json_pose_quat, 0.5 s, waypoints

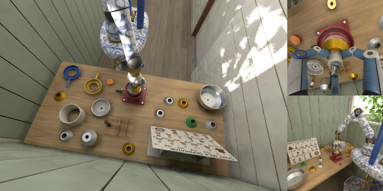R 408 197 166, -1 0 -100, 77 64 -1, 35, tips 0 -26 132, 22 13 132, -22 13 132. Base. Camera 800 271 942, -39 0 -92, -16 99 6
{"arm": {"position": [0.408, 0.197, 0.166], "rotation": [0.003, -0.423, -0.906, 0.002], "gripper": 0.035, "thumb": [0.000, -0.026, 0.132], "index": [0.022, 0.013, 0.132], "middle": [-0.022, 0.013, 0.132]}, "base": [0.000, 0.000, 0.000]}

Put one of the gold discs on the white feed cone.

{"arm": {"position": [0.409, 0.197, 0.140], "rotation": [0.001, -0.422, -0.906, 0.001], "gripper": 0.036, "thumb": [0.000, -0.027, 0.132], "index": [0.023, 0.013, 0.132], "middle": [-0.023, 0.013, 0.132]}}
